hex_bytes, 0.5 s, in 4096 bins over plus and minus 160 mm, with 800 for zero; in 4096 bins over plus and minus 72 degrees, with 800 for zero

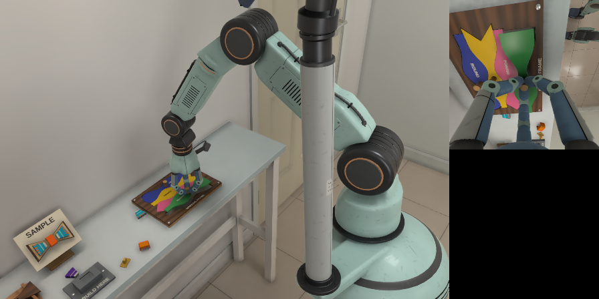R -158 879 981, 0 100 0, 23 0 -97, 5, tips 0 -9 146, 8 5 145, -12 6 145. Base. Camera 927, -3 60 80, 100 5 0

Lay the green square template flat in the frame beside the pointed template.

7FA8008608008027F6FD27F38067F38008008008017F37F8800800800
